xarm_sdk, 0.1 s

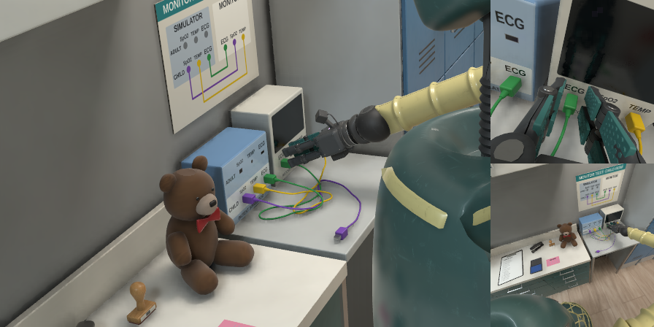R 982 -270 82, 75 51 -42, 56 -83 0, 29. Base. Camera -630 702 905, 81 -42 -41, -49 -86 -10
arm.set_servo_cartesian([981.6, -270.4, 82.1, -179.6, -65.3, 33.6])
arm.set_gripper_position(221)
base.move(0.0, 0.0, 0.0)

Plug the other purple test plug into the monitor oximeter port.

arm.set_servo_cartesian([960.2, -274.4, 94.5, -179.9, -62.0, 38.5])
